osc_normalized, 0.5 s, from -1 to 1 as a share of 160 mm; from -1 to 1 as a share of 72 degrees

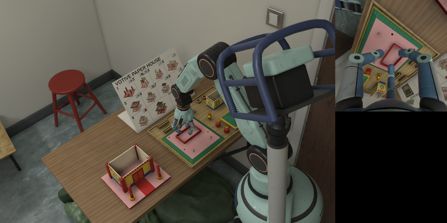R 377 -241 133, 1 0 -100, 89 -46 1, 39, tips 0 -27 146, 24 14 146, -24 14 146. Base. Camera -25 841 1376, 29 -66 -69, -94 -32 -10

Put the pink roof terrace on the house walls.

[-0.091, -0.290, -0.316, 0.004, 0.004, -0.032, 0.44, 0.000, 0.000, 0.000, 0.000, 0.000, 0.000, 0.000, 0.000, 0.000, 0.000, 0.000, 0.000]
